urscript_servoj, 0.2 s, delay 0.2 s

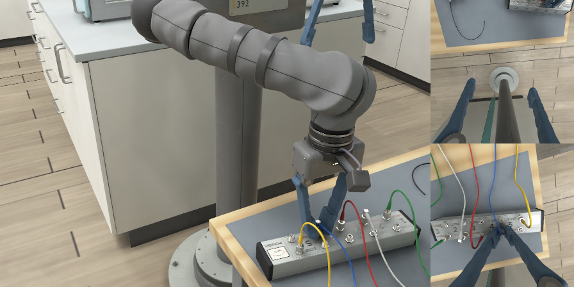R joints 89 25 -100 57 -114 97 8, 681 -221 54, 0 0 -100, -8 -100 0, 10. L joints 113 19 -92 106 -102 109 -142, 416 2 262, 0 0 -100, -24 -97 0, 124. Camera 1103 -607 546, -77 37 -52, 43 90 -1
servoj([1.5583, 0.4372, -1.7515, 1.0032, -1.9950, 1.6847, 0.1343]) # right
rq_move(234) # right
servoj([1.9735, 0.3376, -1.6036, 1.8581, -1.7856, 1.8958, -2.4787]) # left
rq_move(0) # left

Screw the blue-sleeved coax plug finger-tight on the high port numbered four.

servoj([1.5104, 0.4425, -1.6464, 1.0024, -2.1057, 1.7495, 0.9874]) # right
rq_move(254) # right
